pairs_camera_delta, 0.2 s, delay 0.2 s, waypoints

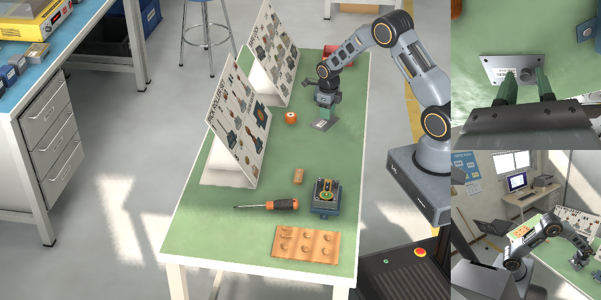R 379 -140 2246, 7 79 61, 50 -55 67, 36. Base. Camera 2142, -5 -79 -61

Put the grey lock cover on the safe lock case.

position x=+0 y=+12 z=+9 rotation rx=+0.1 ry=+0.2 rz=+0.3 | base forward=+0 left=+0 turn_left=+0.0
